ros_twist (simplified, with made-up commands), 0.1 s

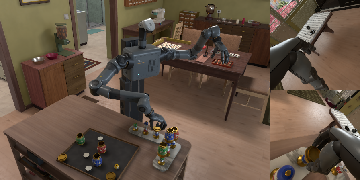R 538 -159 99, 0 0 -100, 42 91 0, 46, tips 16 15 123, 26 77 124, 6 77 124, -13 42 57. L 420 462 445, 0 0 -100, -100 0 0, 96, tips 17 13 122, 29 -106 123, 6 -107 125, -18 -107 121. Camera 1441 -857 1020, -76 43 -49, 49 87 2

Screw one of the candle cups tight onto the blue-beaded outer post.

right_twist: {linear: {x: -0.008, y: -0.002, z: 0.000}, angular: {x: 0.01, y: 0.01, z: -1.18}}
right_gripper: {position: 0.031}
right_thumb: {thumb_x: 0.000, thumb_y: 0.000, thumb_z: 0.000}
right_index: {index_x: 0.000, index_y: 0.000, index_z: 0.000}
right_middle: {middle_x: 0.000, middle_y: 0.000, middle_z: 0.000}
right_ring: {ring_x: 0.000, ring_y: 0.000, ring_z: 0.000}
left_twist: {linear: {x: 0.001, y: -0.001, z: 0.000}, angular: {x: 0.00, y: 0.00, z: 0.00}}
left_gripper: {position: 0.096}
left_thumb: {thumb_x: 0.000, thumb_y: 0.000, thumb_z: 0.000}
left_index: {index_x: 0.000, index_y: 0.000, index_z: 0.000}
left_middle: {middle_x: 0.000, middle_y: 0.000, middle_z: 0.000}
left_ring: {ring_x: 0.000, ring_y: 0.000, ring_z: 0.000}
